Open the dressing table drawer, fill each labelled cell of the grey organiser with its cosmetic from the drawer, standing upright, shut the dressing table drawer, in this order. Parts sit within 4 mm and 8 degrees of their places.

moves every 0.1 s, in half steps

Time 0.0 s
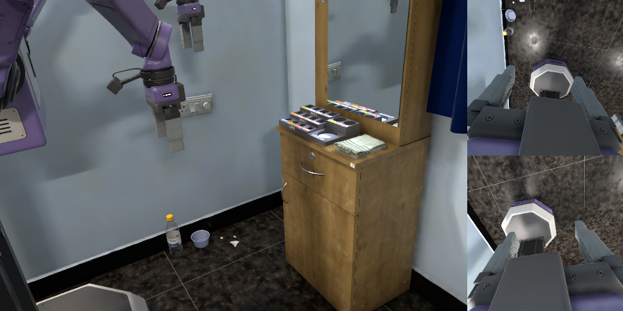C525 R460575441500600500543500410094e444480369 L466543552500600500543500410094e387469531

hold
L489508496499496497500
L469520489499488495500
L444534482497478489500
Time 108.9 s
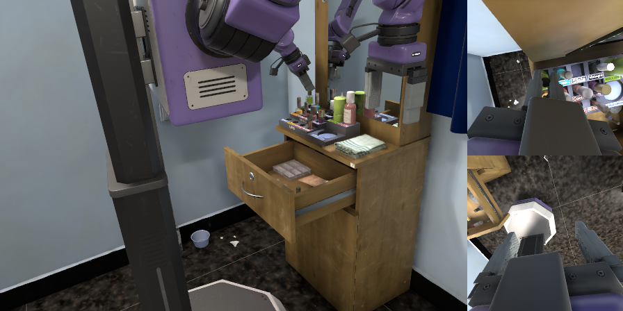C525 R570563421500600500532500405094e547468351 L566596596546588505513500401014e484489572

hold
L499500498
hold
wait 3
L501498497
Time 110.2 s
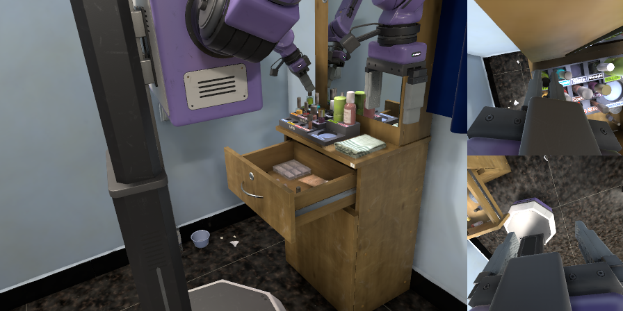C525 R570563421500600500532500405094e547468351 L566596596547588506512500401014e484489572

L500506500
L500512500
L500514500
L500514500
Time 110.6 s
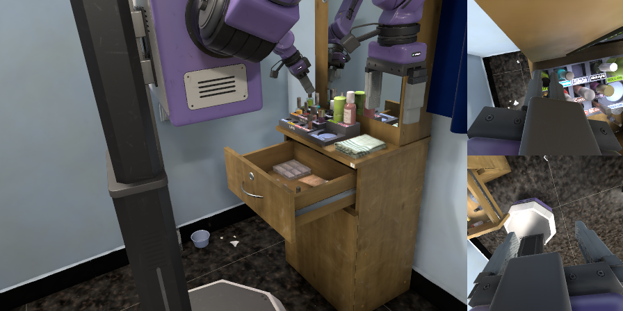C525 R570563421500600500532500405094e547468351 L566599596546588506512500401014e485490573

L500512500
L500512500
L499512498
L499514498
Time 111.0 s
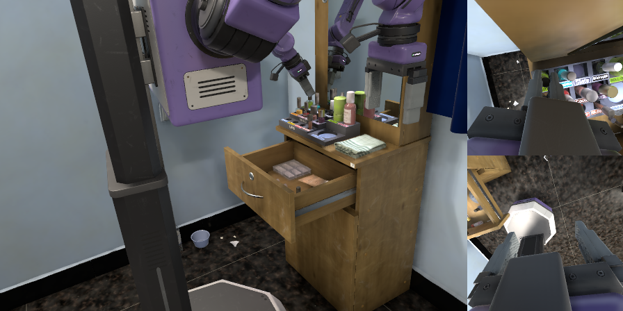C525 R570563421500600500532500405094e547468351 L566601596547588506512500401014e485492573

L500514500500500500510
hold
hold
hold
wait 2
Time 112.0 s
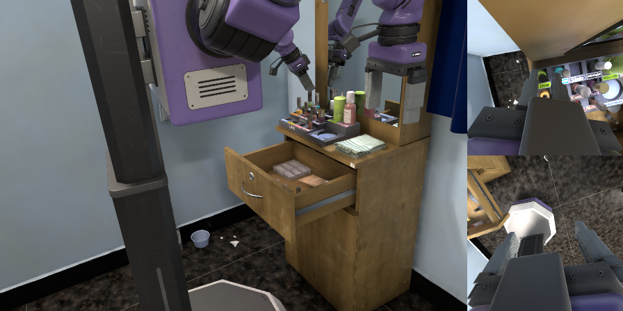C525 R570563421500600500532500405094e547468352 L565593594546588505513499401025e484487572

L463438447498498508500
L453468431497496514500
L443508416494492523500
L439536406492490529500
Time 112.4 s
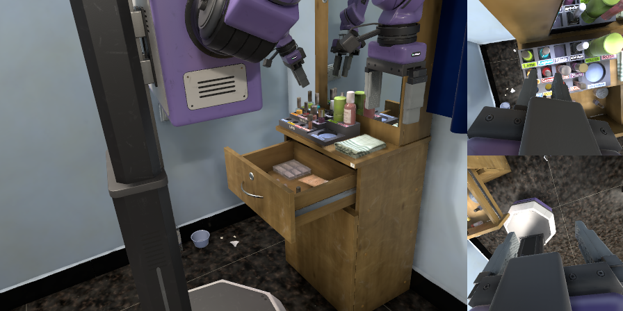C525 R570563421500600500532500405094e547468352 L557589582538592504516498401027e484474565

L439562403490490533500
L442574404491490534500
L447580408491490534500
L450584408491490534500
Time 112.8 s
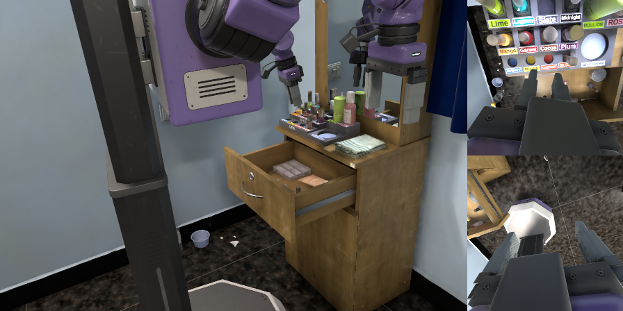C525 R570563421500600500532500405094e547468352 L547601565518598502523497403027e499471556

L455588412490490533500
L458590413490490533500
L463592417490490533500
L467594419490490533500
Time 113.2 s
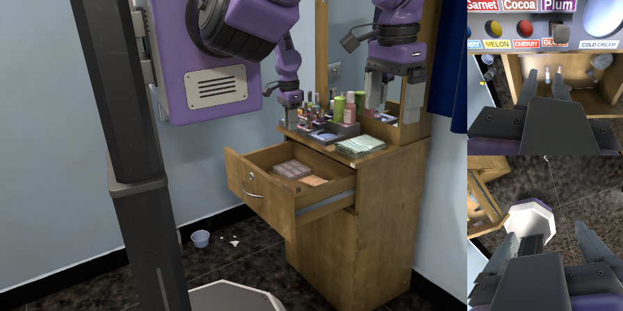C525 R570563421500600500532500405094e547468352 L539618550498600496529497404027e514481548

L468596421490488533500e560592475
L470598424492488532500e553600475
L471600430492490532500e542608480
L473600436491490530500
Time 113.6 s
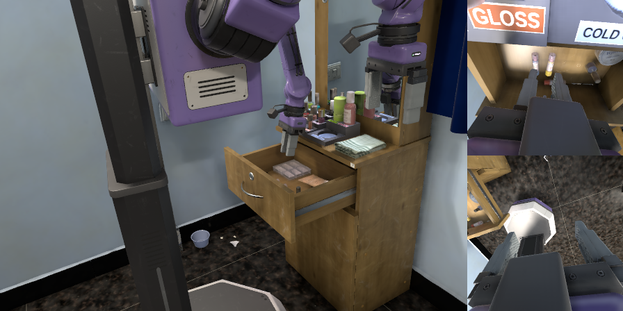C525 R570563421500600500532500405094e547468351 L534636537478597490536499407027e524498544

L476590451492492524500
L478572466495494518500
L486544483
L495520492499498503500
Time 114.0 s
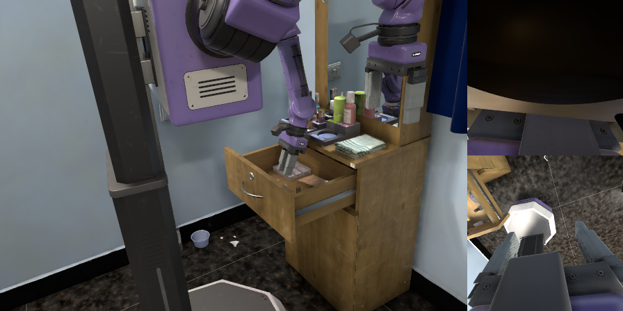C525 R570563421500600500532500405094e547468351 L531648531469594486540500408027e527514541

hold
L500500500500500500500
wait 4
L493520497
L485540495
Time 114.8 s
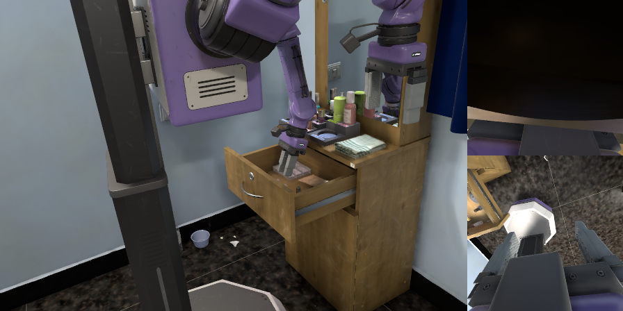C525 R570563421500600500532500405094e547468351 L530648531469594486540500408027e527515541

L478558493
L480558494
L484550494
L488538496
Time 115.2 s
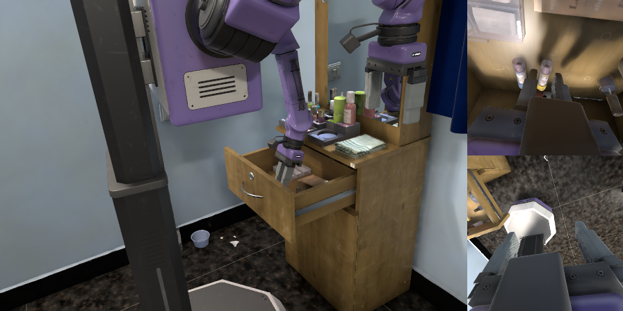C525 R570563421500600500532500405094e547468351 L527658530468594486540500408027e527525540

L493522497
hold
hold
L500500500500500500473
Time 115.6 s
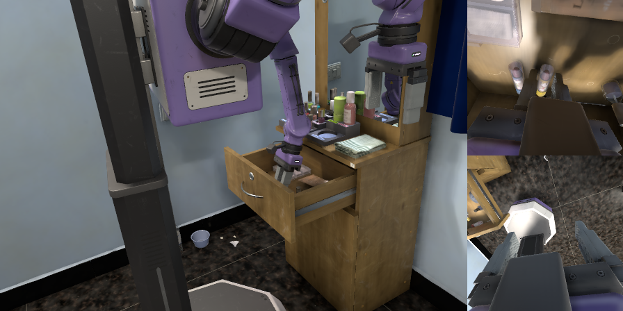C525 R570563421500600500532500405094e547468351 L526661529469594486540500408027e526527539

hold
hold
hold
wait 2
L508482505502502492500
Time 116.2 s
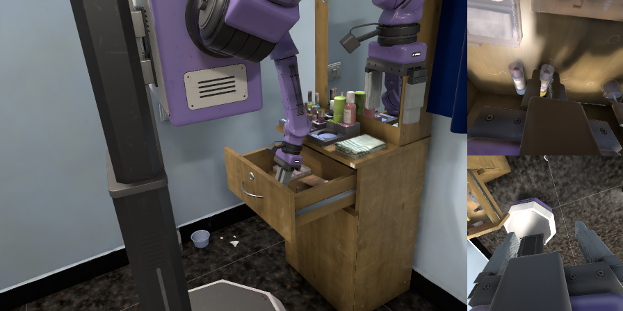C525 R570563421500600500532500405094e547468351 L526661529469594486540500408018e526528539

L515464509505502482500
L525444512509504470500
L528436513510504465500
L531430518512506459500
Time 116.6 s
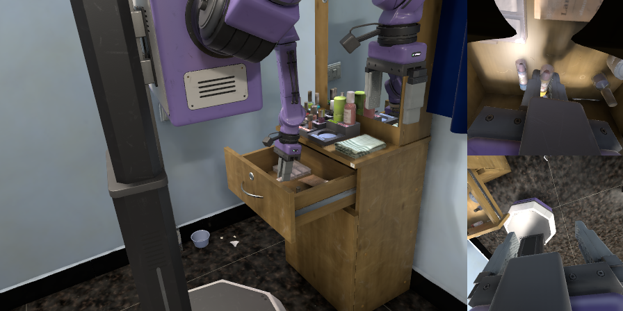C525 R570563421500600500532500405094e547468352 L530652531486599492537498407018e528516539

L531426523512506456500
L531424525512506456500
L529424526512506456500
L529424529512506456500
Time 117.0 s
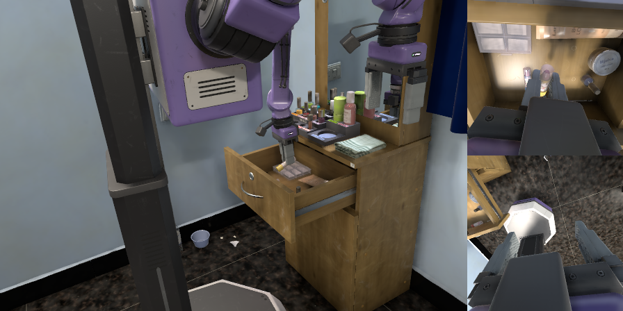C525 R570563421500600500532500405094e547468352 L536638536513599499533495406018e530501535

L527426530513506454500
L527426535513506454500
L525426539513508454500
L524426544513508454500e489470505
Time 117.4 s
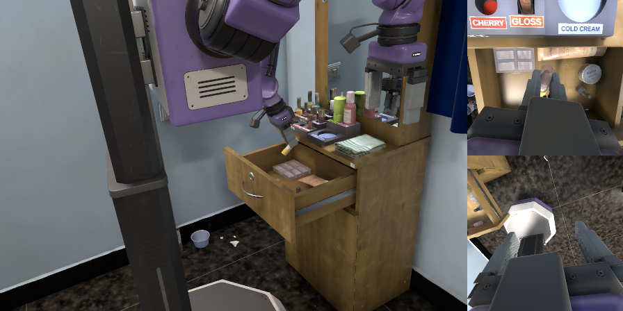C525 R570563421500600500532500405094e547468352 L540625542540592506527494404018e528492532

L522430548511506455500
L522434552511506455500
L521436558511506455500
L518442565513506454500
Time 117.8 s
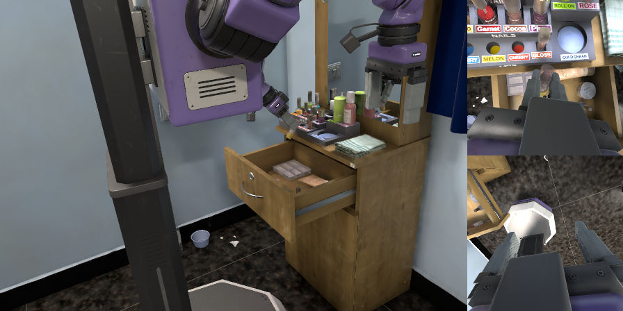C525 R570563421500600500532500405094e547468351 L544613551563577510521495402018e526488536

L517448570513506454500
L517460575513506454500
L515468578513506454500
L514482579514506455500
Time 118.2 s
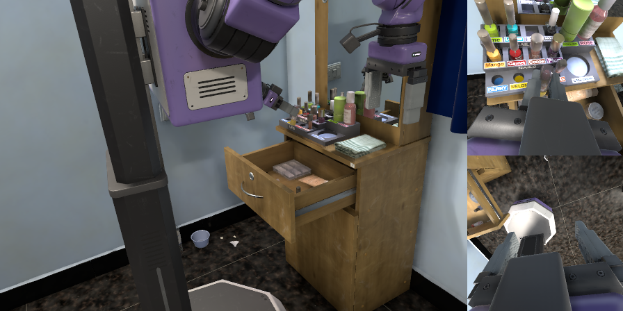C525 R570563421500600500532500405094e547468351 L547605564582555512516497401018e521493546

L510492574512506456500
L509504561510504465500
L505510544506502472500
L503510522504502483500
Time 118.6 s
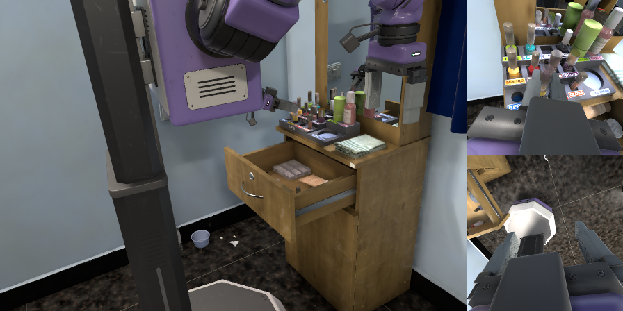C525 R570563421500600500532500405094e547468351 L548606575592536512513499401018e517504555

L499506510
hold
hold
hold
L502502499
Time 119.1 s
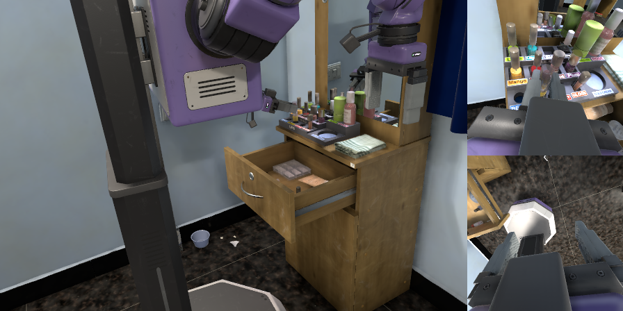C525 R570563421500600500532500405094e547468351 L548606575593534512513500401018e516507557

L501506497
L501510497502500499500
L499512498
L500514500
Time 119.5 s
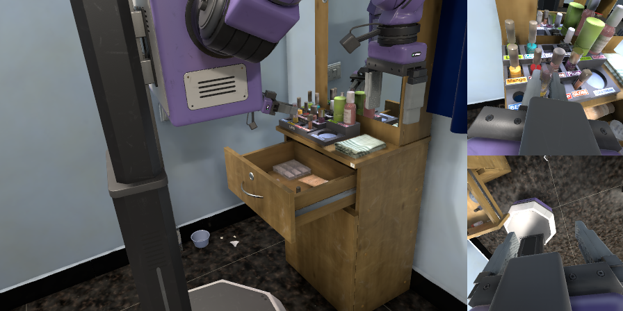C525 R570563421500600500532500405094e547468351 L548608575593534512513500401018e516508557

L500514500
L500514500
L500514500
L500514500
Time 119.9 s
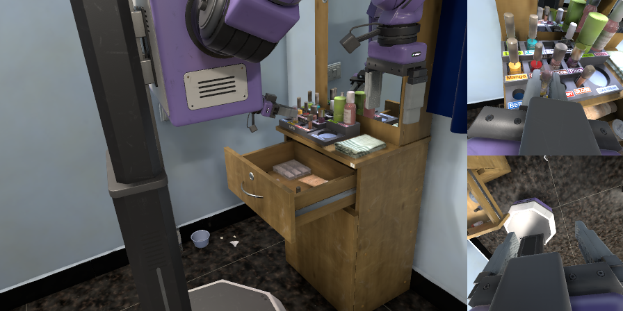C525 R570563421500600500532500405094e547468351 L548611575593534512513500401018e516511557

L500512500500500500511
hold
L500504500
hold
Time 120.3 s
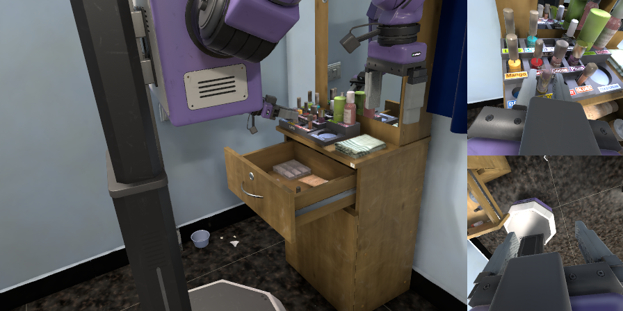C525 R570563421500600500532500405094e547468351 L548612575593534512513500401029e516512557

hold
hold
L499472498
L499442498
L499406491501502504500
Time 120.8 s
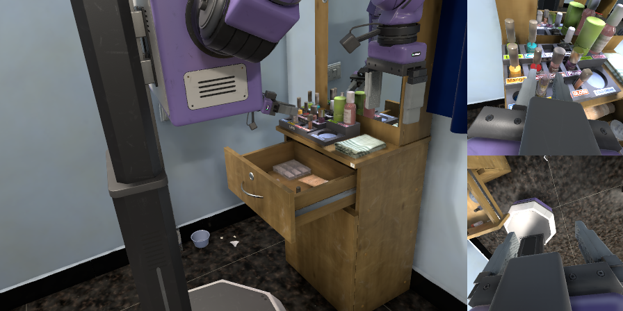C525 R570563421500600500532500405094e547468352 L548606575593534512513500401029e516508557

L498390482501506509540
L498386463504512517540
L496396446504518521522
L493428423506522524500
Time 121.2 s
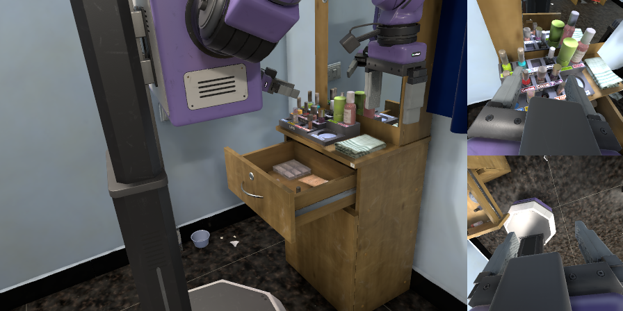C525 R570563421500600500532500405094e547468352 L548587568590543506505503400071e517486548

L491464406507522526500
L492508388507524529500
L493542383508524531500
L496570383507526533500
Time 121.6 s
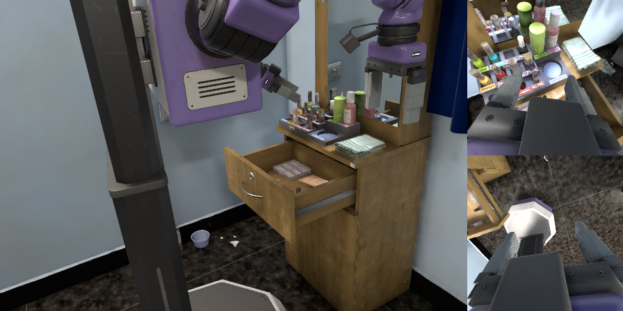C525 R570563421500600500532500405094e547468352 L546589549581559496490508401071e521477533

L496586388507528533500e548536423
L496594395507528533500
L497600400507526533500e534546447
L499604407507526533500e524546468
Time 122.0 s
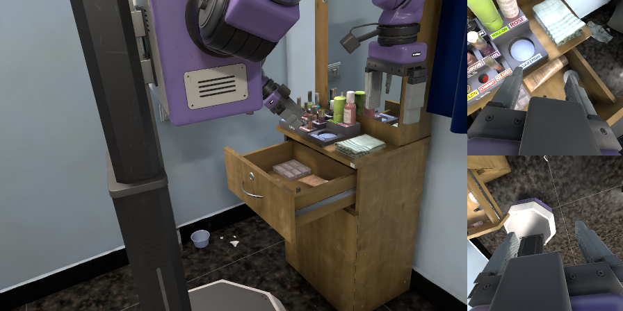C525 R570563421500600500532500405094e547468352 L546606530566574487472508404071e529484521

L500608412507526533500e521544484
L504610419507526533500e519552492
L506612422507526533500e517556504
L509614430507526533500e517564496
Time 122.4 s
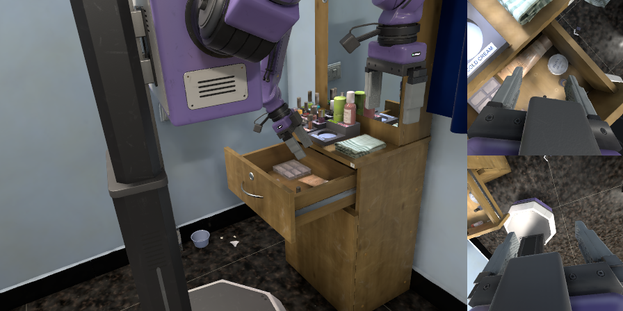C525 R570563421500600500532500405094e547468352 L547626515547586482456505410071e533494519

L510612439507526533500
L512600452507522529500
L511582466505516523500
L508550483504510514500
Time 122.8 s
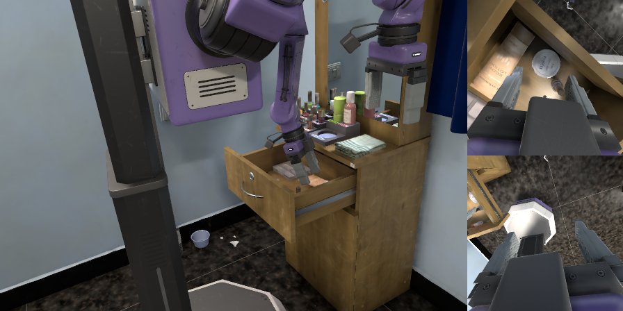C525 R570563421500600500532500405094e547468352 L549643507529594480444500417071e535507517

hold
hold
hold
hold
hold
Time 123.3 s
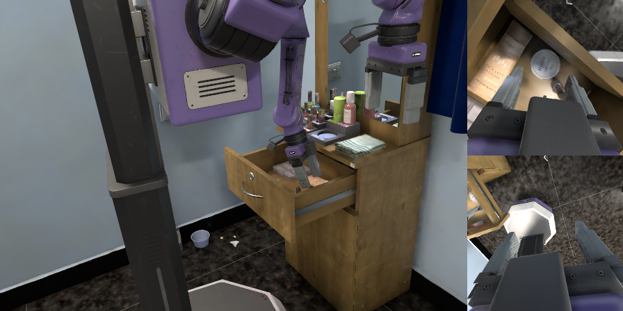C525 R570563421500600500532500405094e547468352 L549644507528594481443500418071e535509517

L505522497
L511542491
L515560486
L517558486
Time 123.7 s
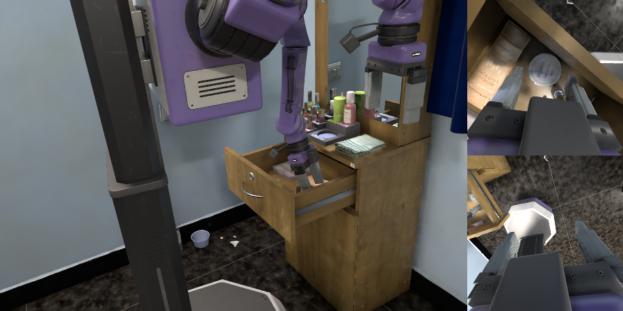C525 R570563421500600500532500405094e547468352 L551652505528594480443500418071e535515516

L515550490
L510536493
L505520497
hold
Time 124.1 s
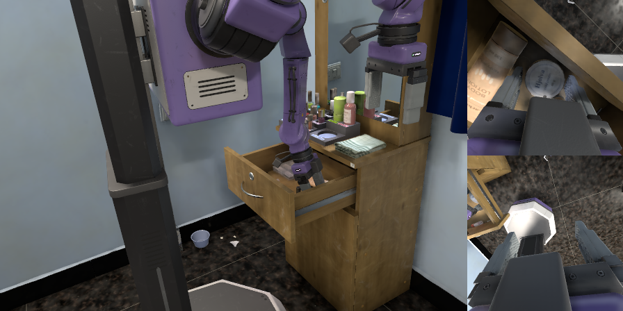C525 R570563421500600500532500405094e547468352 L553658504528594480443500418071e535522516

hold
L500500500499500498460
L500500500499500498460
L500502500500500500460
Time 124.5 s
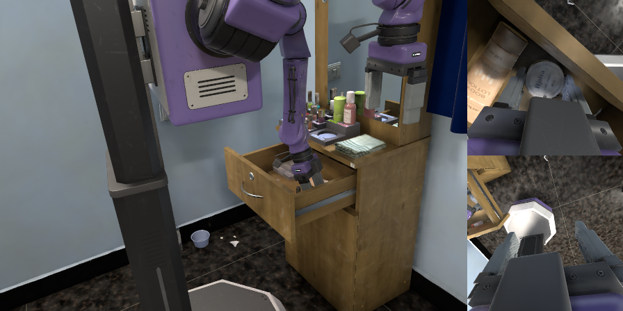C525 R570563421500600500532500405094e547468352 L553658504528594480443500418061e535522516

L500502500500500500490
L500502500500500500490
L500502500500500500490
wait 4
L494480506500492500500
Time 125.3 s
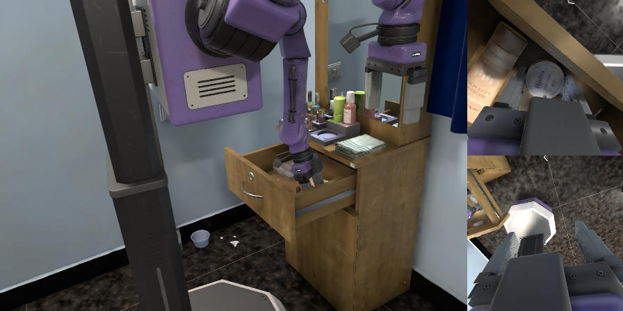C525 R570563421500600500532500405094e547468352 L553658504528594480443500418061e535522516

L489456512500484500500e505456504
L483424521500472500500e506422506
L480404528500466500500e501408509
L481390536500460500500e495392508
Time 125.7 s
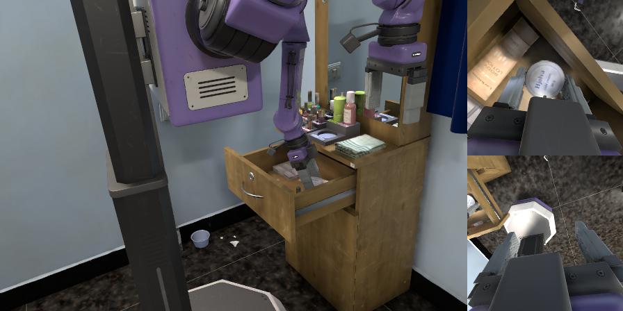C525 R570563421500600500532500405094e547468351 L550645508531594486458500409061e535511516

L485386543500458500500
L496386553500456500500
L506390561500456500500
L523400571500456500500
